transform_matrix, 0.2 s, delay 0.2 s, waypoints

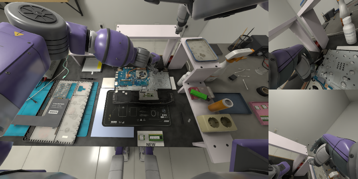R 475 -145 347, 39 -15 -91, 85 -32 42, 26, tips 15 26 125, 24 67 125, 6 67 125, -10 40 66. L 548 -122 54, 12 -11 -99, -77 62 -16, 0, tips 17 -37 105, 19 -54 107, 7 -45 63, -10 -42 56. Base. Head 0 63. Camera 164 0 502, 45 0 -89, 0 -100 0
right matrix: 0.355 0.848 0.394 0.475 0.935 -0.322 -0.150 -0.145 -0.001 0.422 -0.907 0.347; gripper: 0.026; thumb: 0.015 0.026 0.125; index: 0.024 0.067 0.125; middle: 0.006 0.067 0.125; ring: -0.010 0.040 0.066
left matrix: -0.631 -0.766 0.125 0.548 -0.776 0.622 -0.105 -0.122 0.003 -0.163 -0.987 0.054; gripper: 0.000; thumb: 0.017 -0.037 0.105; index: 0.019 -0.054 0.107; middle: 0.007 -0.045 0.063; ring: -0.010 -0.042 0.056
base: 0.000 0.000 0.000
head: -0.001 1.099

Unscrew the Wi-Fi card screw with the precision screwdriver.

right matrix: 0.355 0.847 0.396 0.475 0.935 -0.323 -0.148 -0.147 0.002 0.423 -0.906 0.348; middle: 0.006 0.068 0.125
left matrix: -0.377 -0.919 0.116 0.588 -0.918 0.387 0.083 -0.102 -0.121 -0.076 -0.990 0.044; thumb: 0.022 -0.062 0.087; index: 0.025 -0.028 0.086
head: -0.002 1.097
